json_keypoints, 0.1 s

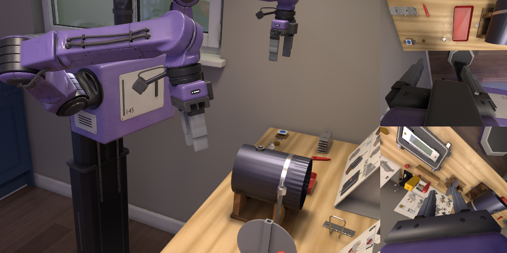R 560 -285 369, 23 4 -97, -82 54 -17, 39. L 392 420 417, 0 0 -100, 0 -100 0, 94. Base. Camera 983 -859 686, -56 74 -37, 79 62 3
{"right": {"points": [533.1, -289.4, 485.7, 584.6, -301.2, 374.0, 535.7, -269.0, 363.8]}, "left": {"points": [391.9, 419.9, 537.1, 392.0, 362.9, 417.1, 392.0, 476.9, 417.1]}, "base": [0.0, 0.0, 0.000]}

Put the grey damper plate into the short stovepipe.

{"right": {"points": [533.9, -255.0, 455.4, 601.4, -250.7, 351.9, 545.6, -243.4, 332.8]}, "left": {"points": [391.9, 419.7, 537.1, 392.0, 362.7, 417.1, 391.9, 476.7, 417.1]}}
